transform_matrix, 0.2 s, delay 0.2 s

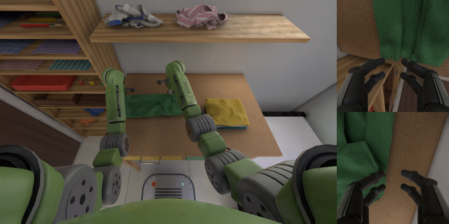R 698 -12 881, 39 9 -92, 90 19 40, 35, tips 19 -26 147, 18 26 147, -18 26 147, -18 -25 147. L 621 305 880, 32 20 -93, -95 0 -33, 35, tips 18 26 147, 18 -25 147, -18 -25 146, -18 25 146. Base. Head 0 57. Camera 105 1 1502, 54 0 -84, 0 -100 0
right matrix: -0.214 0.896 0.389 0.698 0.977 0.195 0.088 -0.012 0.003 0.399 -0.917 0.881; gripper: 0.035; thumb: 0.019 -0.026 0.147; index: 0.018 0.026 0.147; middle: -0.018 0.026 0.147; ring: -0.018 -0.025 0.147
left matrix: 0.068 -0.945 0.319 0.621 -0.979 -0.002 0.202 0.305 -0.190 -0.326 -0.926 0.880; gripper: 0.035; thumb: 0.018 0.026 0.147; index: 0.018 -0.025 0.147; middle: -0.018 -0.025 0.146; ring: -0.018 0.025 0.146
base: 0.000 0.000 0.000
head: -0.001 1.000

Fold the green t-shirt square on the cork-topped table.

right matrix: -0.214 0.893 0.396 0.698 0.977 0.195 0.087 -0.011 0.001 0.406 -0.914 0.886; gripper: 0.036; index: 0.018 0.025 0.147; ring: -0.018 -0.025 0.146
left matrix: 0.071 -0.939 0.336 0.622 -0.980 -0.004 0.197 0.304 -0.184 -0.344 -0.921 0.885; gripper: 0.036; index: 0.018 -0.026 0.147
